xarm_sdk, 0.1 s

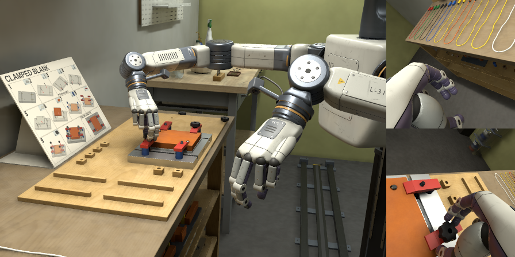R 620 -209 86, -1 4 -100, -23 97 4, 39, tips 15 19 124, 24 74 125, 6 74 125, -10 40 66, -21 39 59. L 505 412 166, 4 1 -100, -85 -53 -4, 32, tips 15 -23 124, 23 -70 126, 6 -70 125, -10 -40 66, -22 -39 59. Base. Camera 752 1081 494, -20 -94 -29, -98 20 3
right.set_servo_cartesian([620.0, -209.0, 86.0, 177.8, 0.1, -166.9])
right.set_gripper_position(349)
right.move_thumb(15.3, 19.5, 124.4)
right.move_index(24.0, 73.9, 125.5)
right.move_middle(6.0, 74.0, 125.5)
right.move_ring(-9.6, 40.2, 65.9)
right.move_little(-21.4, 39.3, 59.5)
left.set_servo_cartesian([504.9, 411.9, 166.4, -177.8, -1.0, -58.1])
left.set_gripper_position(284)
left.move_thumb(14.8, -23.3, 124.5)
left.move_index(23.5, -70.4, 125.8)
left.move_middle(6.2, -70.3, 125.4)
left.move_ring(-10.0, -40.2, 65.7)
left.move_little(-21.6, -39.4, 59.5)
base.move(0.0, 0.0, 0.0)

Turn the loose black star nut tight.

right.set_servo_cartesian([620.8, -207.2, 86.3, 178.1, 0.0, -138.6])
right.set_gripper_position(348)
right.move_thumb(15.3, 19.0, 124.5)
right.move_middle(6.0, 73.9, 125.5)
right.move_ring(-9.6, 39.6, 65.2)
right.move_little(-21.5, 39.4, 59.3)
left.set_servo_cartesian([504.9, 412.8, 166.3, -177.9, -1.1, -58.1])
left.set_gripper_position(281)
left.move_thumb(15.0, -23.3, 124.5)
left.move_middle(6.2, -70.3, 125.5)
left.move_ring(-10.0, -40.2, 65.8)
left.move_little(-21.5, -39.6, 58.8)
